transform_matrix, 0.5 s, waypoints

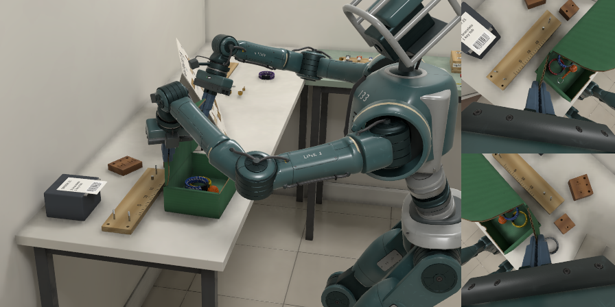R 590 -150 987, 22 35 -91, 86 -50 1, 2. L 596 155 986, 21 -35 -91, -87 -49 -1, 2. Base. Camera 34 1705 1739, 23 -88 -41, -97 -25 0
right matrix: 0.454 0.864 0.218 0.590 0.789 -0.504 0.352 -0.150 0.414 0.012 -0.910 0.987; gripper: 0.002
left matrix: 0.444 -0.872 0.205 0.596 -0.798 -0.489 -0.351 0.155 0.406 -0.008 -0.914 0.986; gripper: 0.002
base: 0.000 0.000 0.000

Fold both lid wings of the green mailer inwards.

right matrix: 0.766 0.534 0.357 0.572 0.486 -0.845 0.222 -0.131 0.420 0.004 -0.907 0.987; gripper: 0.003
left matrix: 0.764 -0.547 0.343 0.578 -0.500 -0.837 -0.222 0.137 0.408 -0.002 -0.913 0.986; gripper: 0.003
